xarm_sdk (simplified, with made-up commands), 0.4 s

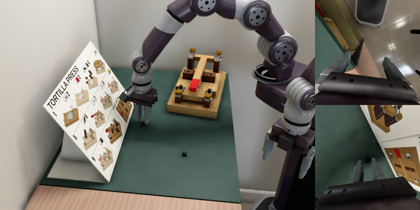R 404 -481 893, 0 0 -100, 27 -96 0, 27. L 350 14 954, 0 0 -100, 0 100 0, 94. Base. Camera 1078 224 1602, -61 -57 -56, -68 73 -1
right.set_servo_cartesian([404.0, -480.9, 892.5, -179.9, 0.1, 15.5])
right.set_gripper_position(241)
left.set_servo_cartesian([350.2, 14.1, 954.1, -180.0, 0.0, 180.0])
left.set_gripper_position(850)
base.move(0.0, 0.0, 0.0)

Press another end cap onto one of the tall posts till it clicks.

right.set_servo_cartesian([403.7, -480.6, 874.4, -180.0, 0.1, 15.5])
left.set_servo_cartesian([350.0, 14.2, 954.1, -179.9, 0.0, 180.0])
base.move(0.0, -0.1, 0.0)
